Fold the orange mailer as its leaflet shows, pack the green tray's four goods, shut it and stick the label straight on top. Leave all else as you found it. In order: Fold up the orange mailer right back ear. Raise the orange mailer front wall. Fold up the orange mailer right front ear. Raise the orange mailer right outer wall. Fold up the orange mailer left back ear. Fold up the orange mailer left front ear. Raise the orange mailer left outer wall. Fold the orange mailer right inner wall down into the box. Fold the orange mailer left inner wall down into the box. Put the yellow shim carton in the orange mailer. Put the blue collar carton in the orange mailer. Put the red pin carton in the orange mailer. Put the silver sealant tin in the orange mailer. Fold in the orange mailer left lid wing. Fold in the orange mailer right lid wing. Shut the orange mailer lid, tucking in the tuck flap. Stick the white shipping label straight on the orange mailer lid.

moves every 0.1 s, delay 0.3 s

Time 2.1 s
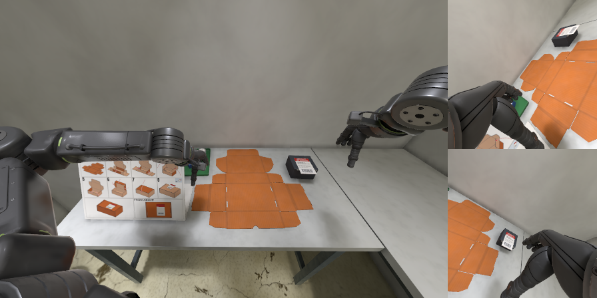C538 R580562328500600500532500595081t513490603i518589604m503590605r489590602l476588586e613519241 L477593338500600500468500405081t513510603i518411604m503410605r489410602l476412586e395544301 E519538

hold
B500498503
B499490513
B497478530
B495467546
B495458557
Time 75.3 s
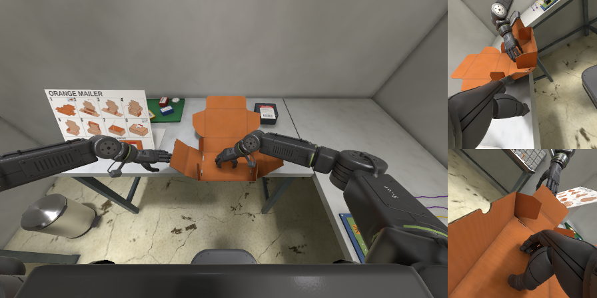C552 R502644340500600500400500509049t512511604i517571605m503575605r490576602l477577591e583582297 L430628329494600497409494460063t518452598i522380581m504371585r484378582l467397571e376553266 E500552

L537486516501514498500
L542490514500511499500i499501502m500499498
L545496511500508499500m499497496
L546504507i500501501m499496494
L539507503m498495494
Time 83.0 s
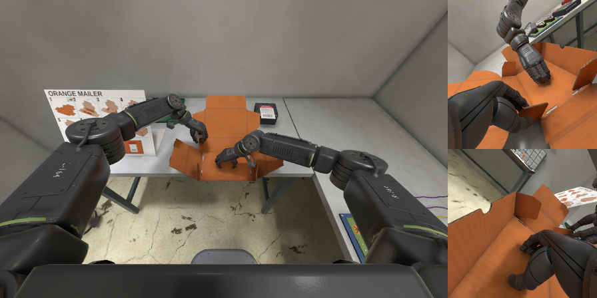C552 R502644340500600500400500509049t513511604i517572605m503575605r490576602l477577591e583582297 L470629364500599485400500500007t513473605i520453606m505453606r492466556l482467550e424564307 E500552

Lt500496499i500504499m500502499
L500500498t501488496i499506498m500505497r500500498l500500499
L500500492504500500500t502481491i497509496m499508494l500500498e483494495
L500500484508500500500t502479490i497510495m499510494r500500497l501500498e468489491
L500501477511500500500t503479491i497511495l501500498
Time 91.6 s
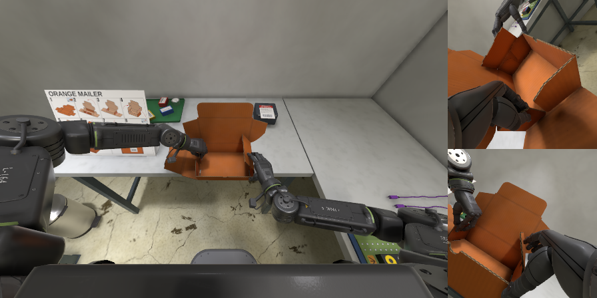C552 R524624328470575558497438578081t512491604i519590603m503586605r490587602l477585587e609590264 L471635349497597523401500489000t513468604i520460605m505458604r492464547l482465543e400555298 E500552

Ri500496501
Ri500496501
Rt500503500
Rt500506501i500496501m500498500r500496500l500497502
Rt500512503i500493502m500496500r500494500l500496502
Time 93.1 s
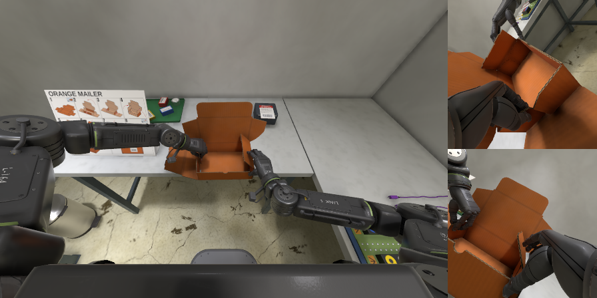C552 R523624331470579554494442581074t512496605i517584605m503582605r490578602l477579590e608588267 L471635349497597523401500489000t513468604i520460605m505459604r492464547l482465543e400555297 E500552

R484506505483495485500t501500500i501500500m500501500r500499500l499500500
R485508504481496485500m500499500e481488535
R486510503480496486500 Lm498514491
R489513500480493487500l500501500
R493515497484491488500
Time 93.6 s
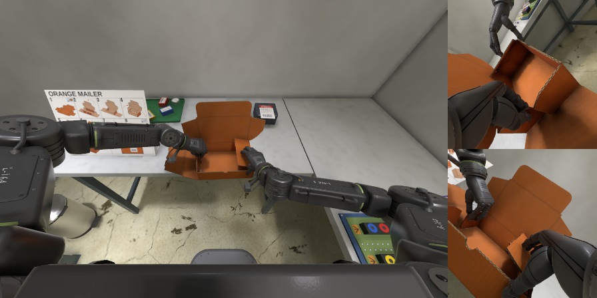C552 R519626334480591537480459589078t512493604i517583605m503584605r490579602l477578590e605586276 L471635349497597523401500489000t514468604i520459605m505459604r492464547l482465543e400555297 E500552

R499514488493488493500t500499500i500503500m500504500r500508500l500509496
R504511479503487499500
R507507475507486503500t500498500i500503500r500505500
R508505477506485503500r500502501l500502499
R508501485500483500500
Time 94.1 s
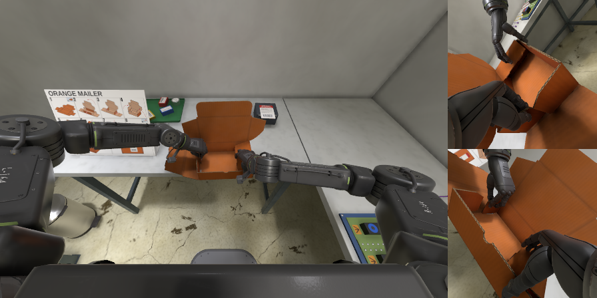C552 R516631333495599514465485593076t513494605i518583605m503583605r490581602l477580590e599581285 L471635349498597523401500489000t514468604i520459605m505459604r492464547l482465543e401554297 E500552

R507499493495482497500
R507498499491482494500r500498501e507470510
R507498502491481493500r500497501
R508497504491481493500r500497501
R508498505492480493500m500498500r500496500
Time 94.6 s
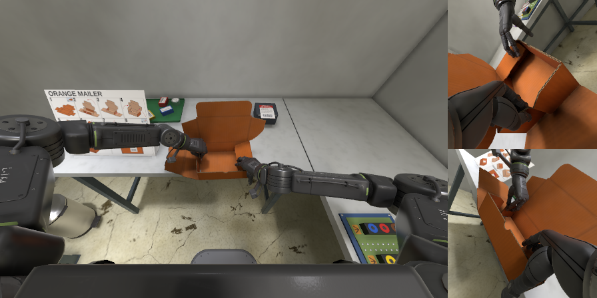C552 R519633325490598515443482580081t513493604i518586605m503588605r490590602l477586587e607576280 L471635349497597523401500489000t514468604i520459605m505459604r492464547l482465543e400554297 E500552

R508498507494480494500
R508499509495479495500r500496500 Li491525484m498514492
R508500512497479496500
R509501514498478498500
R508502517499478499500r499498501
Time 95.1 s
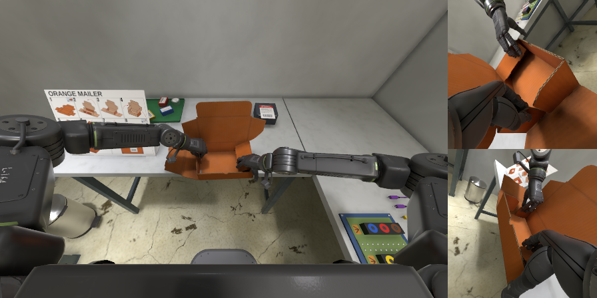C552 R522632326497600503423496564081t513493604i518586605m503587605r490588602l477586587e607566284 L471635349497597523401500489000t514468604i520459605m505459604r492464547l482465543e400554297 E500552

R508504520500478500500r499499501 L499506499499500500500
R508506522500478500500m500499501 L499504500497500500500
R507507524500478500500 L499501500495500500500
R507509525500478499500r498499500e484512512 L500498501494500500500
R506510524499479499500 L500496502494500500500
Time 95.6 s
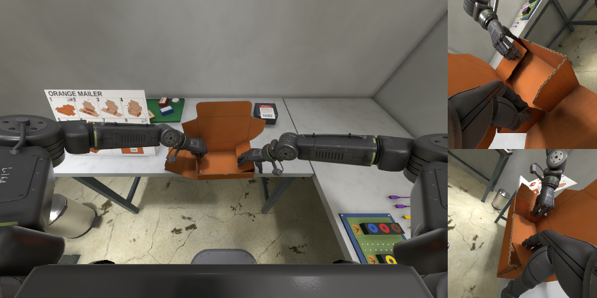C552 R526633333500600501406500533081t513493604i518586605m504587605r490586602l477586587e604558290 L471635349498597523401500489000t514468604i520459605m505459604r492464547l482465543e400555297 E500552

R504508516499485500500m499497501
hold
Rm498496501
Rr500498501
R501504499m498495500
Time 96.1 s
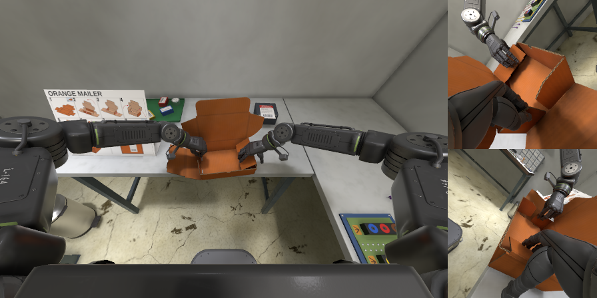C552 R528635342499600500400499505081t513493604i518587605m504588605r489587602l477586587e599563294 L471634349498599517401499489000t514468604i520459605m505459604r492464547l482465543e401556297 E500552

hold
hold
Ri499499500m499496501
Rm499496501 Lt510460470m498514492
Rt500497499i500502499m499499501r501502501l500502499 L500502499500499500500
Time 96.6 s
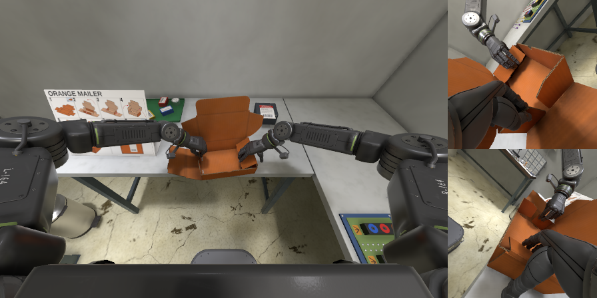C552 R528635343498600501400498504081t513493604i518587605m503587605r489587602l477586587e598563294 L471634349498599516401499489000t514468604i520459605m505459605r492464547l482465543e401556297 E500552

Ri500503499m499500501r501503500 L500505498502498500500
R501500496499504498500r501503500 L499508497504497500500
R501495493499512498500m499500501 L499510497506497500500
R501492488499519498500r500501500 L499510498505497500500
R500492483500523499500
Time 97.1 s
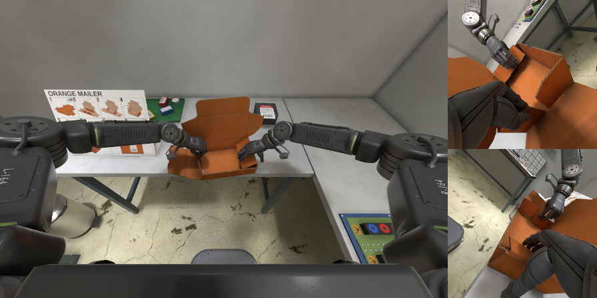C552 R528635343499600501400499504081t513490603i517589604m503588605r490589603l477587586e598563294 L471634349497598517401500488000t514468604i520459605m505458605r492464547l482465543e401555297 E500552

R498494480500524500500r500499500 Lt505462475i492521487m498518487
R495496479500524500500
R493498481500524502500
R491500483501523504500
R491501487503523506500
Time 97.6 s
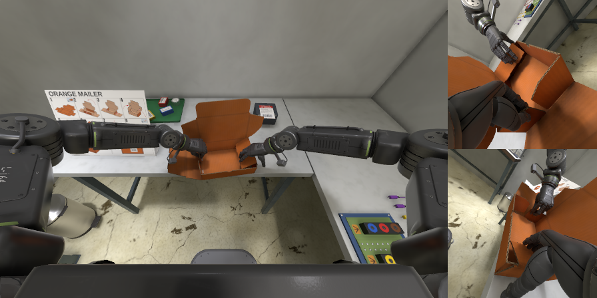C552 R528633337501600501406500535081t513490603i517590604m502590606r490591602l477588586e603556291 L471635349497597523401501485000t512468604i520459605m505459604r492464547l482465543e400554298 E500552

R491502490504522508500m501499500
R492502493506522509500
R492503495508521509500
R492503497509521509500r499499500
R491504500510521509500
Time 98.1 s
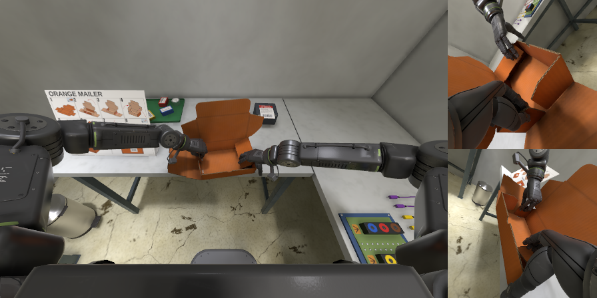C552 R524633331493600506423491563081t513489603i517590604m503589606r490591602l477588586e608563285 L471635349497597523401501485000t512468604i520459605m505459604r492464547l482465543e400554298 E500552

R492500503509521508500r499498500
R494493506505520506500m500501500
R495486509502520505500e493512502
R495483510500519505500
R496485509500515504500
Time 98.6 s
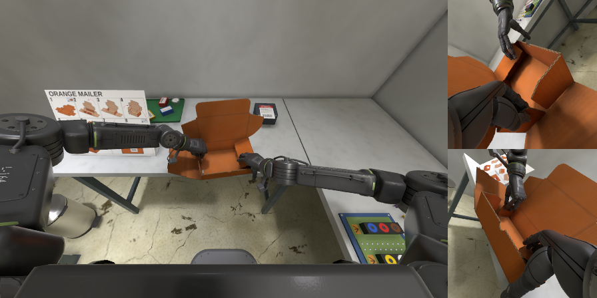C552 R521633331485597521447475581081t513489603i517590604m503589606r490590602l477588586e608577278 L471635349497597523401501485000t512468604i520459605m505459604r492464547l482465543e400554298 E500552

R497491505500509502500r500501500
hold
R499499501m500500499
hold
hold
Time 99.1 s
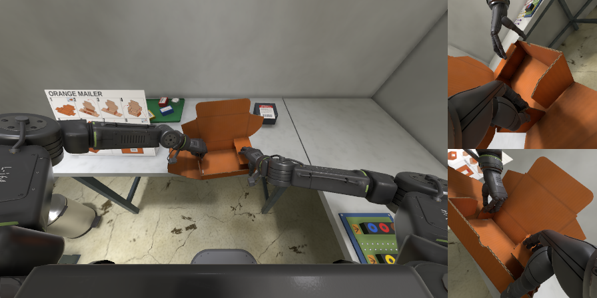C552 R520627334485596524464472589081t513489603i517590604m504590606r489590602l477588586e606579280 L471635349497597523401501485000t512468604i520459605m505459604r492464547l482465543e400554298 E500552

hold
hold
R498501502
Rm499500501
hold
hold
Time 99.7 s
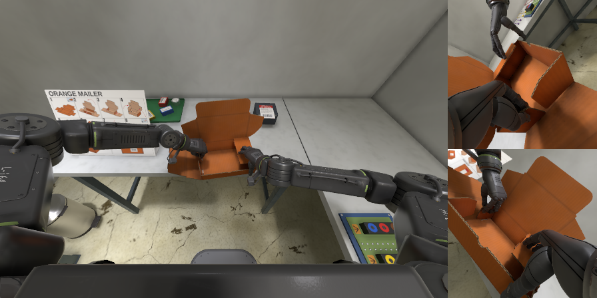C552 R520627334485596524464472589081t513489603i517590604m504590605r489590602l477588586e606579280 L471635349497597523401501485000t512468604i520459605m505459604r492464547l482465543e400554298 E500552

hold
hold
hold
hold
hold
Rm500499500
hold
Rm501499500
hold
hold
hold
hold
hold
hold
hold
hold
Rm500499500
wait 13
Rm499499501
hold
hold
hold
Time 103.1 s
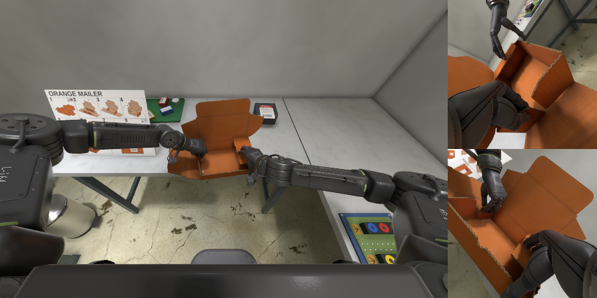C552 R520627335485596524464472589081t513489603i517590604m504590605r489590602l477588586e605579280 L471635349497597523401501485000t512468604i520459605m505459604r492464547l482465543e400554298 E500552

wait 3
Rm500500499
hold
hold
Rm501499500
hold
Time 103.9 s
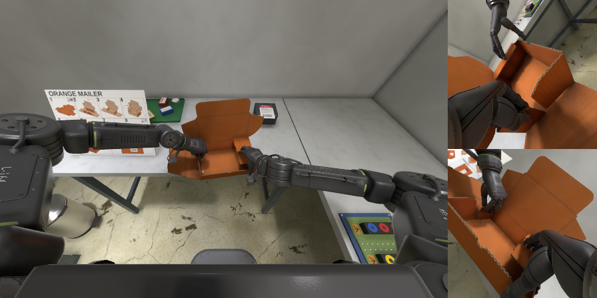C552 R520627335485596524464472589081t513489603i517590604m503590605r489590602l477588586e605579280 L471635349497597523401501485000t512468604i520459605m505459604r492464547l482465543e400554298 E500552

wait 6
Rm500499501
hold
hold
hold
hold
hold
Rm499500500
hold
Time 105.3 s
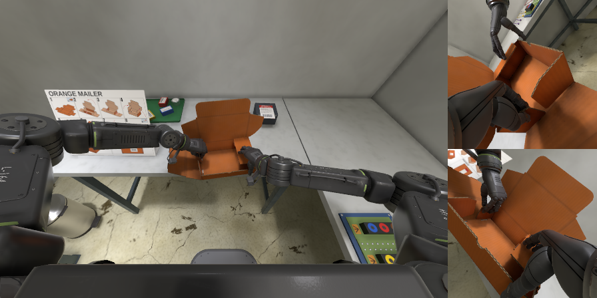C552 R520627335485596524464472589081t513489603i517590604m504590605r489590602l477588586e605579280 L471635349497597523401501485000t512468604i520459605m505459604r492464547l482465543e400554298 E500552

hold
hold
hold
hold
hold
hold
Rm501500500
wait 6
Rm500500499
hold
hold
hold
hold
Rm499499501
hold
hold
hold
hold
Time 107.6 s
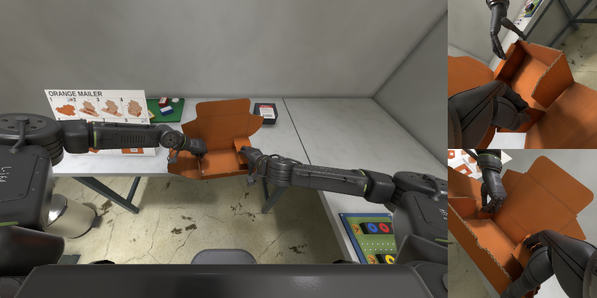C552 R520627335485596524464472589081t513489603i517590604m503590605r489590602l477588586e605579280 L471635349497597523401501485000t512468604i520459605m505459604r492464547l482465543e400554298 E500552

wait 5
Rm500499500
hold
hold
hold
hold
Rm501498501
hold
hold
hold
Rm500499500
hold
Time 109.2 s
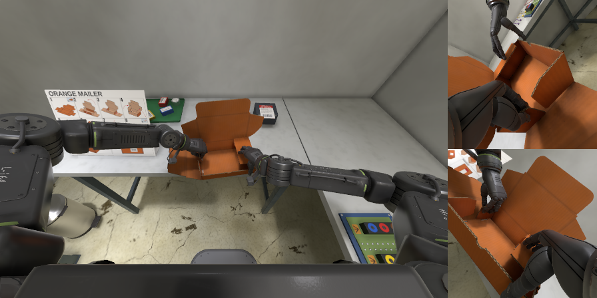C552 R520627335485596524464472589081t513489603i517590604m504589606r489590602l477588586e605579280 L471635349497597523401501485000t512468604i520459605m505459604r492464547l482465543e400554298 E500552

hold
hold
hold
hold
hold
Rm499500500
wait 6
R498500504
R498500509
R497500512
R497500513499501500500m501500500
R497500513
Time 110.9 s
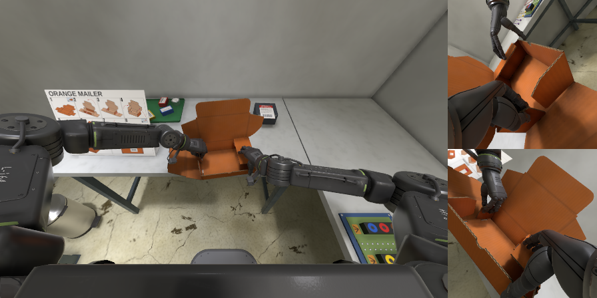C552 R519627335485596524464472589081t513489603i517590604m503589605r489590602l477588586e605579280 L471635349497597523401501485000t512468604i520459605m505459604r492464547l482465543e400554298 E500552

R497500512
R498501509500500500500
hold
Rt500502501
hold
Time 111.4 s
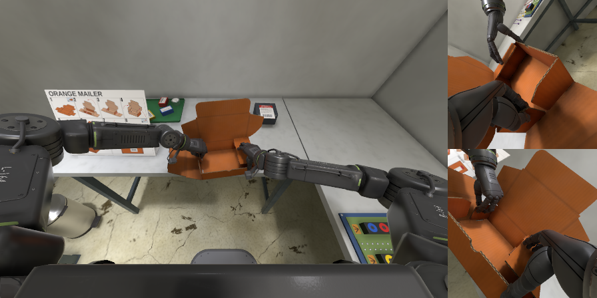C552 R519627340485596523465473590081t513488603i517590604m504590605r489590602l477588586e603579283 L471635349497597523401501485000t512468604i520459605m505459604r492464547l482465543e400554298 E500552

hold
hold
Rt500503500m499500499
R498502501497499498500t500503501
R496506503492496494500m499500500
R496509503487494491500
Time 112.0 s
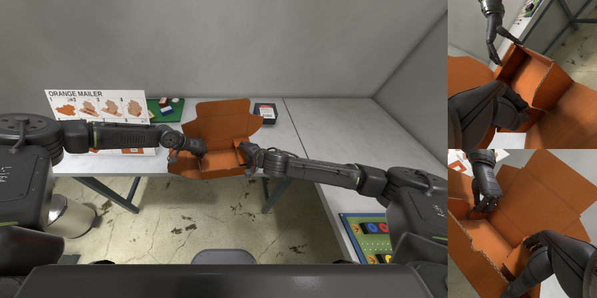C552 R519627341485596523465473590081t513489603i517590604m504590605r489590602l477588586e603579283 L471635349497597523401501485000t512468604i520459605m505459604r492464547l482465543e400554298 E500552

R497511501486492488500t499503501
R498513499488493488500e487486519
R497515498494495488500
R497516497499498488500t499504500r501499501
R499516497502499488500
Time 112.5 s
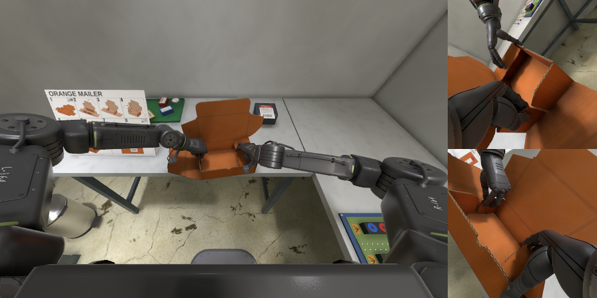C552 R518631341496600508456491589081t513489603i517590604m503590605r489591602l477588586e599575290 L471635349497597523401501485000t512468604i520459605m505459604r492464547l482465543e400554298 E500552

R500515497502499487500t500503500m501500500r501498501
R502514497502499486500r500497501
R504514496503498486500t500501501
R506513497503498485500t500502501r500496501
R507513496503497485500
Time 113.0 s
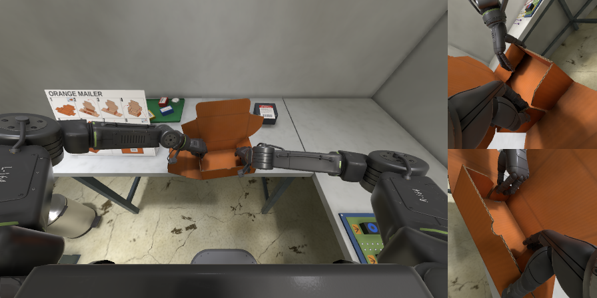C552 R518637340514599509452498588081t513492603i517590604m503590605r490592602l477588586e594576293 L471635349497597523401501485000t512468604i520459605m505459604r492464547l482465543e400554298 E500552

R508512497503497486500t500503500r500496501
R507509498502497489500r499496501
R505506499t501501500
R503503500500500497500
Rt501499499r499495501
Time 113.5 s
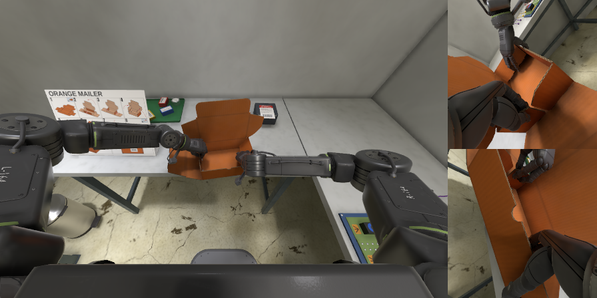C552 R522641338531594515449503586081t513494604i517590604m504590605r490591602l477588586e591577295 L471635349497597523401501485000t512468604i520459605m505459604r492464547l482465543e400554298 E500552

hold
Rt500499500
Rr499495502
Rt500501501
hold
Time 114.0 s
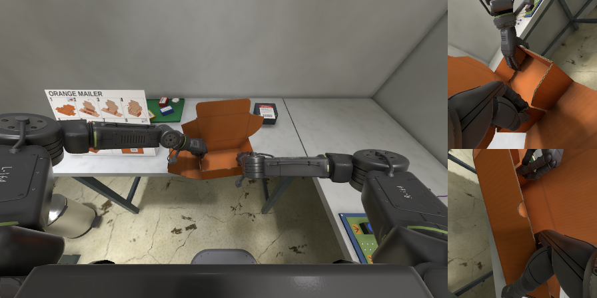C552 R523642338535592516449505586081t513493603i517590604m504590605r490591602l477588586e590578295 L471635349497597523401501485000t512468604i520459605m505459604r492464547l482465543e400554298 E500552

Rt500501500
hold
hold
hold
Rt499500500r499495501
hold
hold
hold
hold
Rr498495502
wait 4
Rr499495501
hold
Rt501500500
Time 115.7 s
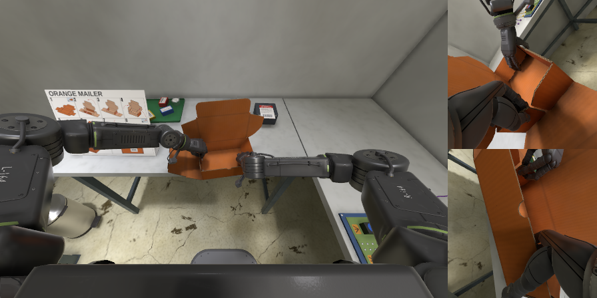C552 R523642338535592516448505586081t514494603i517590604m504590605r489590602l477588586e590578295 L471635349497597523401501485000t512468604i520459605m505459604r492464547l482465543e401554298 E500552

hold
hold
Rr499495501
hold
hold
hold
Rt499500500
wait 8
Rr499496501
hold
hold
hold
hold
hold
hold
Rt501500500
hold
hold
Rr499496502
hold
hold
Rt499501500r499496501
hold
hold
hold
hold
hold
hold
Rr499496500
hold
hold
hold
hold
R502500494497497506500
R504498489494492510500r499497502
R507497488492486510500t500499500
R509496492492483507500t500496500e524480490
R510496496492480504500t500496500
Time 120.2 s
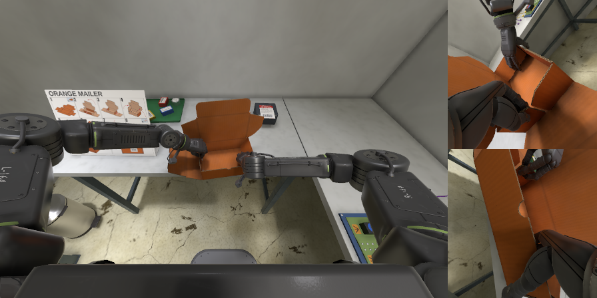C552 R523642338533593515448505585081t513494603i517590604m504590605r489590602l477588586e591577295 L471635349497597523401501485000t512468604i520459605m505459604r492464547l482465543e401554298 E500552

R510495499492480502500t500497500
R511495501491479501500
R510495503491479501500r500498500
R510494506492479501500
R509494508493479500500
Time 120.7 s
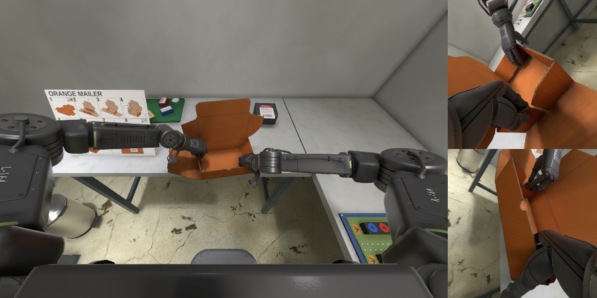C552 R526640334522597511426509567081t513490603i517590604m504590605r489589603l477588586e601568291 L471635349497597523401501485000t512468604i520459605m505459604r492464547l482465543e400554298 E500552

R509494511494479500500
R508495514495478499500r500498501
R508495517496478498500
R507495519497478498500
R505495521499478498500e489495510
